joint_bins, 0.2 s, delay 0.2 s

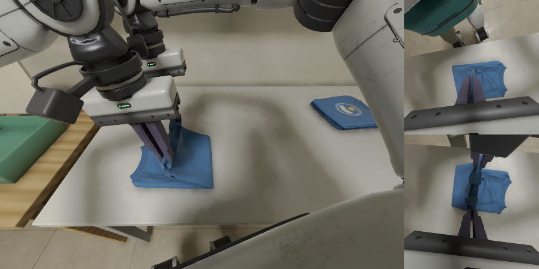R joints 122 5 -114 69 -53 93 74, 477 -43 922, -9 -12 -99, 30 94 -15, 7. L joints 100 19 -74 108 108 -97 74, 342 0 923, -4 -13 -99, 31 94 -14, 8. Torso joints 212. Base. Head -18 47. Camera 146 -25 1181, 65 -21 -73, -31 -95 0

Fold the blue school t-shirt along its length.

120 116 126 114 126 128 127 13 124 139 123 134 125 134 120 15 128 128 128 128 128 128
